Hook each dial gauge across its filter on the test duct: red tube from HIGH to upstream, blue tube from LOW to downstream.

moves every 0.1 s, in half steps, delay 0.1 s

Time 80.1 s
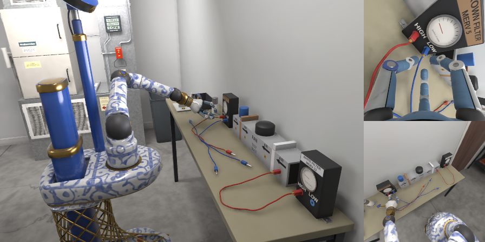C521 R537637606585552498524458413028t500478647i519511646m481511646e414572580

R508498378500552503500
R508500378500554503500
R509500376500554500500
R508504378499552501500
R509508379499552501500
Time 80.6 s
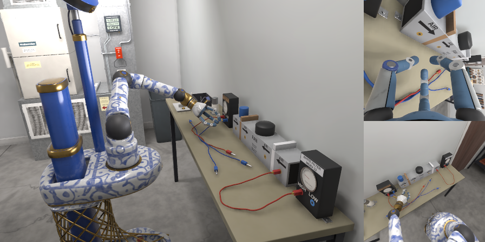C521 R538637573574554460481458411028t500478647i519511646m481511646e418573581

R509518385500552500500
R508528395500548500500
R507534415501534501500
R504532439501520501500
R502526459499510501500
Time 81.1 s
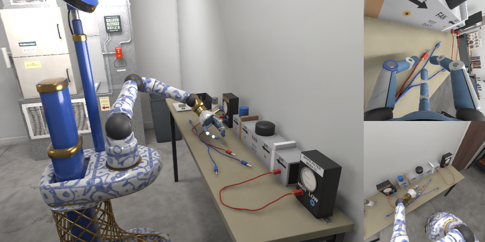C521 R540643542550554433447458426028t500478647i519511646m481511646e432579583

R503520473
R501512484
hold
hold
hold
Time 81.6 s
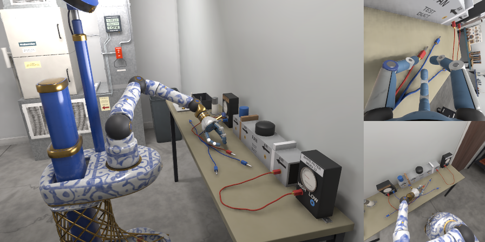C521 R540647536547554430444458429028t500478647i519511646m481511646e435582584

hold
R507504490501498499500
R514508478501496499500
R520510472500494500500
R518510471500494500500
R516512476500496500500
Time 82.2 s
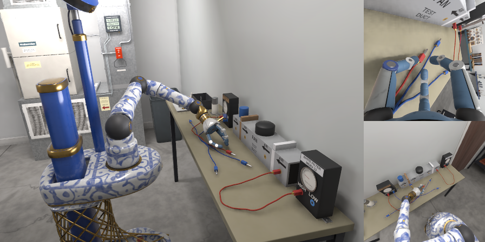C521 R543649532549554432445458428028t500478647i519511646m481511646e438582583

R510516482500496500500
R508518488
R504516493
R503514497
R501510499
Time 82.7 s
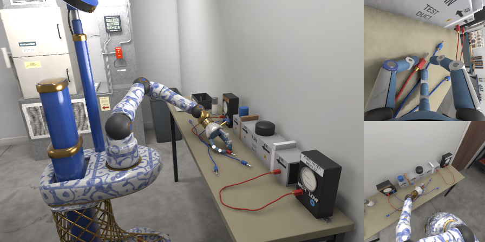C521 R545653527551554433447458426028t500478647i519511646m481511646e441584583

R501506499
R501504499
Rt500502500i498499500m500497500
Rt500504500i496498500m502496500
hold
Rt500504500i496498500m502496501
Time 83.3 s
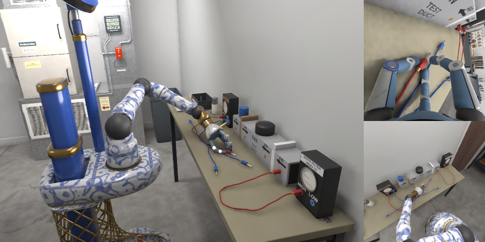C521 R545654527550555433447458426022t500481646i517510646m485511646e442585583

Rt500504500i496498500m502496501
Rt500502500i499499500m500497500
Rt500506497i492495496m507493496
Rt500513494i484491491m515488491
Rt500517491i479488486m520486486
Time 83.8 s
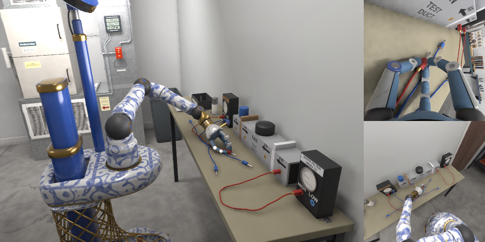C521 R546654527550555433447458426014t500485646i513507646m488510646e442585583

Ri485491490
Ri488493492
Rt500510495i495497497m511489492
hold
R500498500
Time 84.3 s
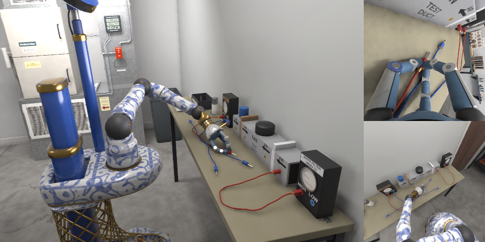C521 R546654527551554433447458426005t500486646i504502641m490510646e441585584

R500488500
R500476500500498500500
R496464504500492500500
R495452512500482500500e471450487
R491446522500468500500
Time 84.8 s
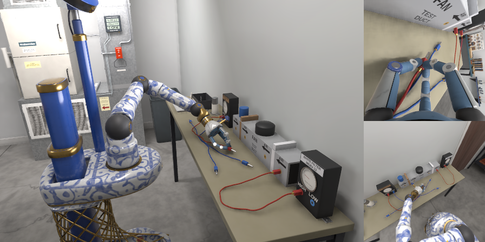C521 R545648528554554435451458424006t500486646i504502641m490510646e440581583

R489448533500458500500
R486458546500454500500i496497498m511490493
R483474558500454500500
R482486562500454500500
R482494565500454500500
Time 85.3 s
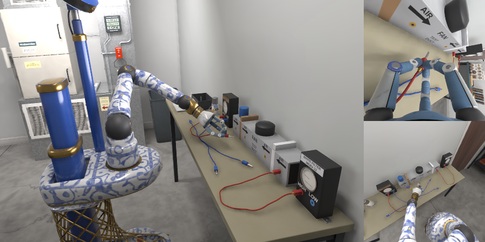C521 R542637541575555462485459410006t500486646i504502642m490510646e426566577

R484502563500452500500
R485508565500452500500i494497496m512489492
R485516565500452500500t500512494i493496495m513488490
R486520560500454500500t500513493i492495494m515487489e503494497
R489522552500460500500
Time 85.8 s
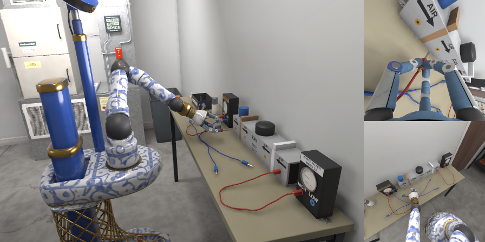C521 R538639560584554498525458413005t500486646i504502642m490510646e419559573

R491524546500466500500
R493522534500478500500i491495494
R496516523t500514493
R498508511501498501500t500509496i496498498m510490493
hold
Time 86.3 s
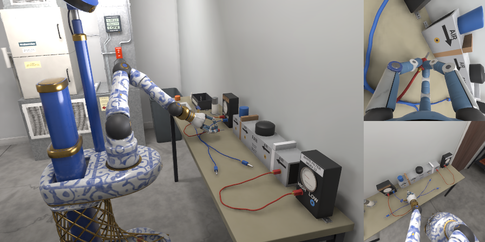C521 R536644571583554516543458420005t500487646i504502642m490510646e420561575

hold
Rm509490494
hold
Rt500509496i497498498
Rm508491494
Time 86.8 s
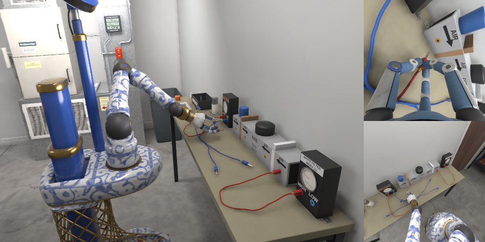C521 R536645571582554516543458420006t500486646i504502642m490510646e421561574

Rt500508496i498499499
Rm508491495
Ri499499499m507491495
R504500501
R520502505500502497500t500507497
R537504509501504493500
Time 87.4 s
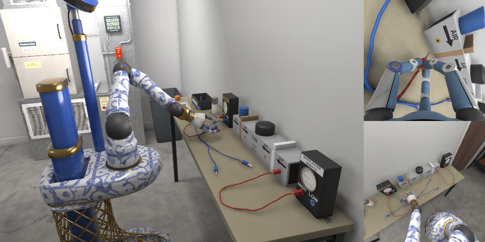C521 R536645571582554516543458420006t500486646i504502642m490510646e421561574

R545502513501504490500e516546527
R544502510501504490500t500508496i498499499m508491494e517546526
R539500508502502491500t500510495i496498498m509490493e519534517
R533500505503502494500m510490493e520524510
R526500504t500508496i499499499m507492495e517512505
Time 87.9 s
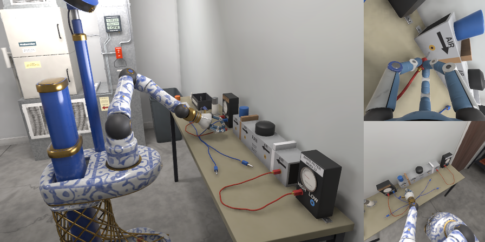C521 R547645573587548514537456418006t500486646i504502642m490510646e426571580

R522500506e517506502
R517498505
R514498502i498499499m507491495
hold
hold
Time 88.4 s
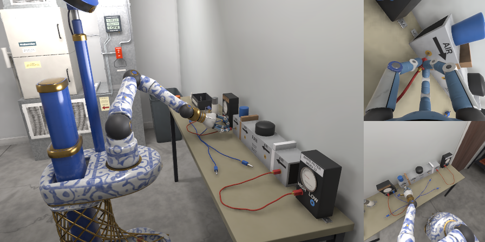C521 R553645574587547513536456418006t500486646i504502642m490510646e431572581

R500500500
hold
hold
hold
R507498501t500514493i492495495m514487490
R514498502t500519490i486492490m520484485
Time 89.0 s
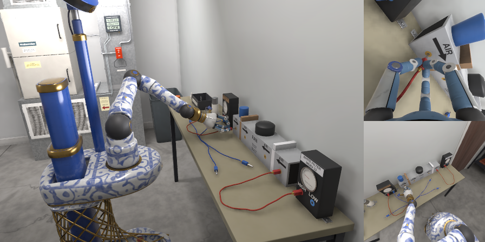C521 R554645575587547513536456418006t500486646i504502642m490510646e431573581

R517500502t500519489i486492489m521483484
R520500505t500521487i484490487m524482481
R527502506t500523485i482489484m527480477
R526502504t500525483i479487481m530479473
R529502504i480488483
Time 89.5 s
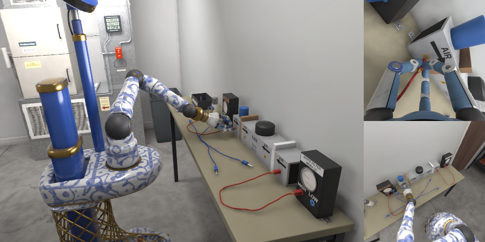C521 R557645575587547513536456418004t500487645i502502640m490509645e434572580

R530504505t500525484i480488482m530480474
R527504506
R516502503t500519489i484490487m523484482
R510502504t500507497i495497497m509494496
R503500503t500499500i501500500m500501500
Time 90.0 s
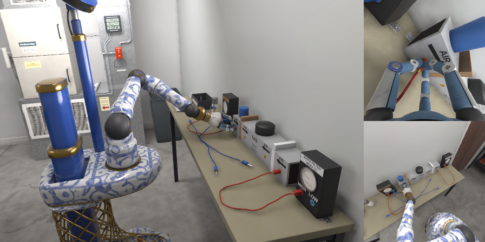C521 R560645576587547513536456418003t500488645i502502640m490509645e437572580

R501500501t500499500i501501500m499500500
R500500500t500498499i502501500m499500499
R496500499t500498500i503502501m499500500
R491498498t500495500i508504502m496501500e488506505
R484498497t500494501i511506504m494501500
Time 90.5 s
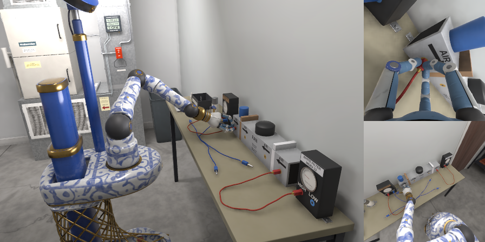C521 R559645576587547514536456418010t500484645i504503641m487511646e436573580

R477498496i511506504m494500500
R476498494i509505504m496500501
R477500493i506503503
R486502498i504502502
hold
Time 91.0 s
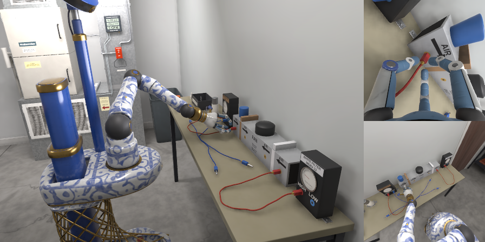C521 R554645574587547514536456418026t500479646i516510645m481512646e431572580

hold
Ri501500500
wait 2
R485486492500502500500
R469472483500510500500
R460466467499526501500
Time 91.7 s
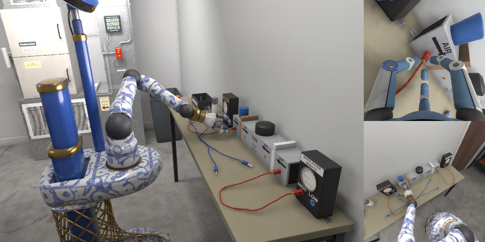C521 R552644574587547513536456417028t500479646i519511646m481512647e429571580

R461470451500544503500
R466476440500554503500
R472484432500556503500
R479492427500558503500
R483496426499558501500
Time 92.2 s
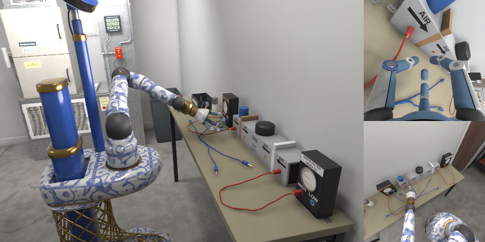C521 R542637559585549480503457410028t500479646i519511646m481512647e417569579

R486498426500558500500e522528514
R487498424501558501500e537522512
R489498423501558501500e546522512
R490500424501558501500
R490500424501558501500
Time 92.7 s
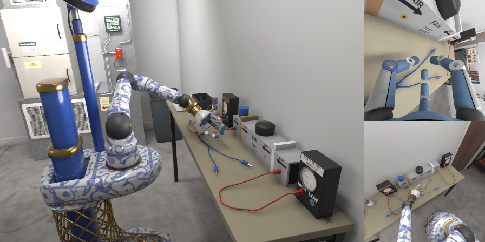C521 R537637536559551437453458422028t500479646i519511646m481512647e426577582

R490502424501556501500
R489506423501556501500
R490510424501556501500
R492518425501556501500
R490524427503554500500
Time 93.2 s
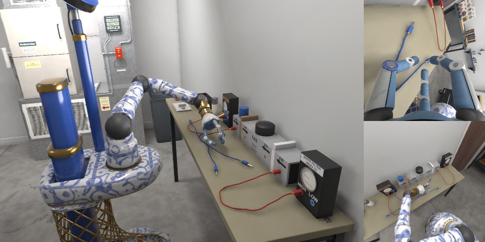C521 R533638516522553418423458452028t500479646i519511646m481512647e443581582

R491528435503542500500
R493528445501528501500
R494526459501516501500
R496520472
R496510486
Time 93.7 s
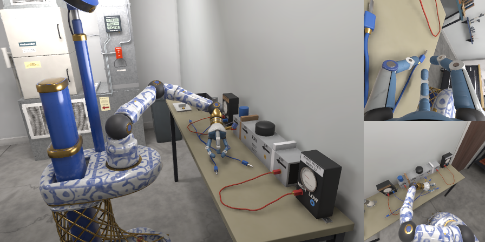C521 R530645500493554416412458481028t500479646i519511646m481512647e461588578

hold
hold
R500500500
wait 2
R492506488500496500500
R486512474500494500500
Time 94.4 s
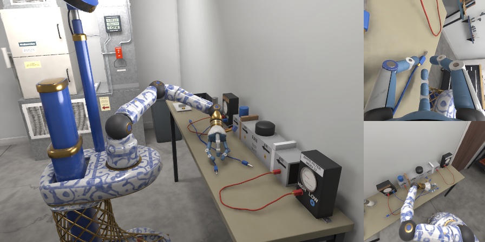C521 R530647498493554416411458480028t500479646i519511646m481512647e461588578

R484516473500492500500
R487520478500492500500
R492520485
R498518490
R500516494
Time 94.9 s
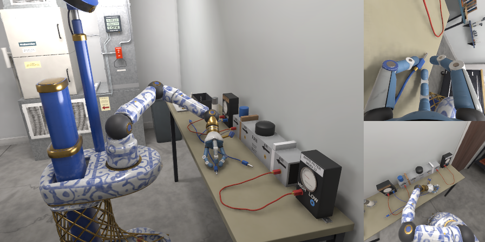C521 R527652492497554416413458476028t500479646i519511646m481512647e460589578

R500514497
hold
R500502500t500499501m500499500
Rt500501501i498499500m502498500
Rt500503501i496498500m504496500
Rt500504500
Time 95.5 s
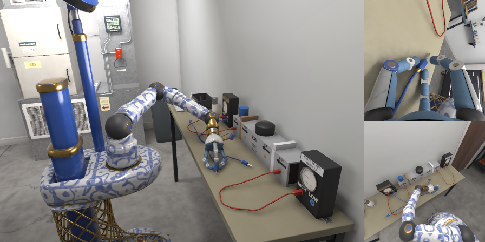C521 R527654491498554416413458476025t500480646i518511646m482511647e461590578

Rt500504500i496498500m504497500
Rt500504500i496498500m504497500
Rt500502499i497498498m504498498
Rt500508496i490494494m512493493
Rt500514492i483490489m519489487
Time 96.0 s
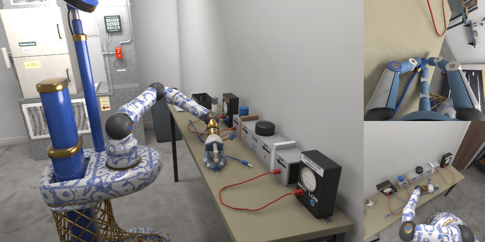C521 R527655491497554416413458476015t500484646i512507646m487508647e461590578

Rt500516491i483490489m519487487
Ri489493493m516486489
Rt500513494i493496496m513487491
Rt500510495i497498498m510488493
hold
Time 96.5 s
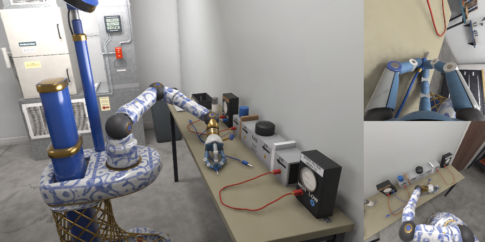C521 R527654491497554416413458476007t500486645i505503641m490509645e461590578

R500498500t500510495
R500486500500498500500m510487492
R500472497
R501460493500492500500
R508448483500484500500
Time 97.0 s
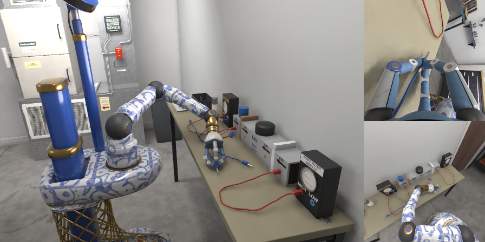C521 R527650491499554416413458474007t500486645i505503641m489508645e460588578

R513440458500472500500m509486492
R520444432500462500500
R526462411500456500500t500512495i496497498m510485492
R531480396499452499500t500513493i494497497m512484490
R532492389499450499500t500515492i493496496m515484488
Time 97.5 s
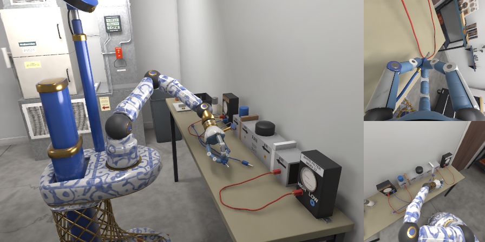C521 R533637474525555420426458448007t500485646i504502641m488507646e458573574

R529498389500450500500t500517491m516483487
R531500388500450500500i494496496e572422374
R532500386500450500500e571432352
R532500389500450500500
R532498386500450500500
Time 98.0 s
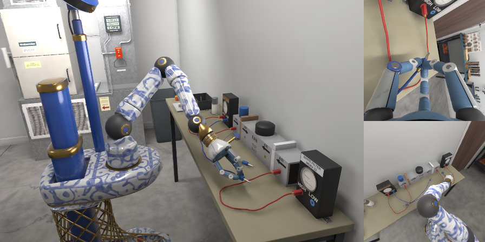C521 R543637444557555439456457421006t500485646i503502641m488507646e476554544

R533498385501448499500e544480322
R533498385501448499500e539506334
R532500386500450500500i495496497m516482487e534528342
R532498384500450500500e530548350
R533500385501450501500e526568351
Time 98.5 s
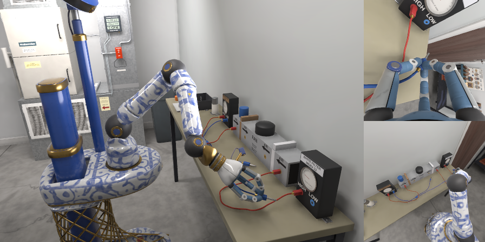C521 R553636415579554471496457410006t500485646i503502641m488506646e488551500

R536504398501450501500t499516491i496497497e515580358
R537512455501452501500e507568399
R536520519501456499500e507548447
R531524546501466499500t499517491i497497498
R521526546500476500500
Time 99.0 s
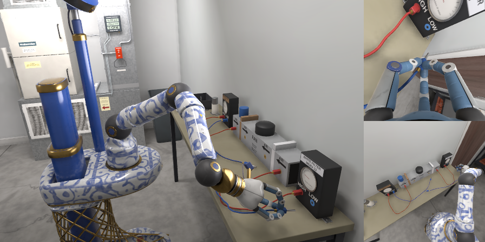C521 R563639404584554507535458416006t500485646i503502641m488506646e492568471

R512522538500484500500
R509516529500492500500
R504510514t499517490i498498498
hold
R500500500
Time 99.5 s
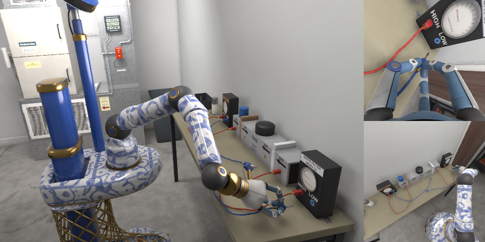C521 R566643412582554516543458420006t500485646i503502641m488506646e494571472

R500500500
Rt499517491i499498499m515482487
hold
hold
R520502505501500496500
R540504509502500491500t499517491i500498500
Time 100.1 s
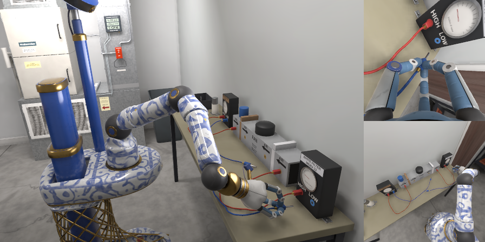C521 R566644412582555516543458420006t500485646i503502641m488506646e494571472

R547506510501500490500t499517491
R546506509501500490500t499517491
R542504510501500493500t499517491
R534502507501502496500t499517491
R529498507t499517491
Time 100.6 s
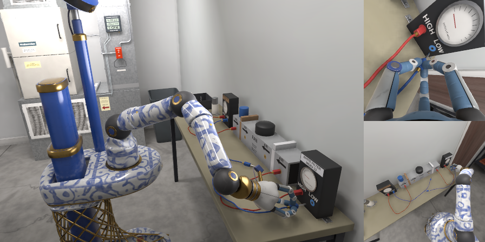C521 R579645415586548516540456419006t500485646i504502641m488506646e496577471

R522500506500500497500t499517491
R517500505t498517490i500499500
R514498502t498517490
Rt498517490
Rt498517490
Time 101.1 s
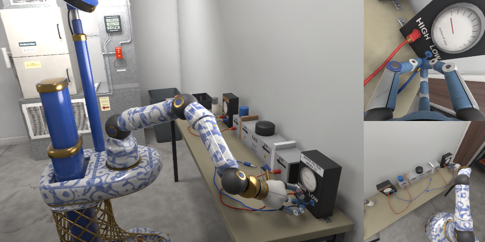C521 R584645416587546516539456419006t500485646i504502641m488506646e497578471

Rt498517491
Rt498517491
Rt498517491
Rt498517490
Rt498517490
Rt498517490
R501500501t498522486i497497497m521479481
R507500501t498528481i489493491m528476473
R514500502t498529480i488492491m529476472
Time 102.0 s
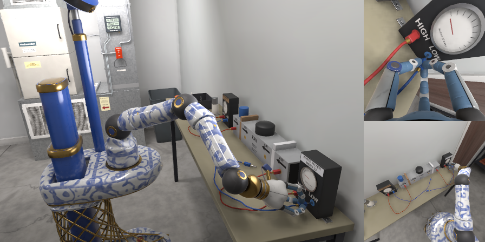C521 R584645416587546516539455419006t500486645i504502641m488507646e497578471

R519500503t498528480
R523502507t498526483m527476474
R526502507t498526483m528475473
R527502508t498526483i489493492e507516507
R532504510t498526483i490494493
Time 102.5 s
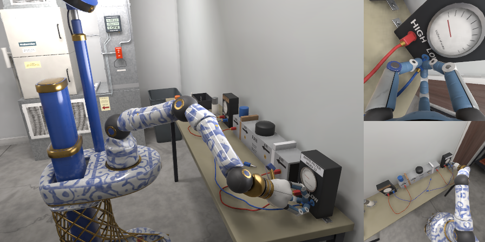C521 R588644416587547516539456419005t500486645i503501640m488506645e497580470

R532504510t500525484i481490483m531483474
R520502507
Rt500519489i485492488m525487482
R514502505t500507497i495497497m509495496
R507502504t500499500i501500500m499500500
R506502503t500499500i502501500m499500500
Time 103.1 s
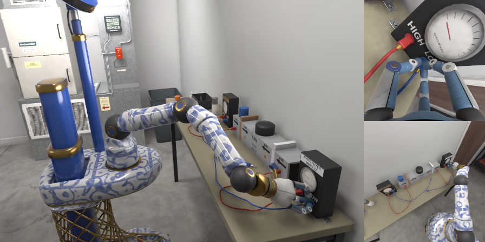C521 R590645417587547516539456419005t500485645i503500640m488506645e498582471

R503502503500500500500t500499500m499500500
R497500500t500498500i503502501m499500500
R492498500t500496500i504502501m497501500
R486498498
R477498496t500499500
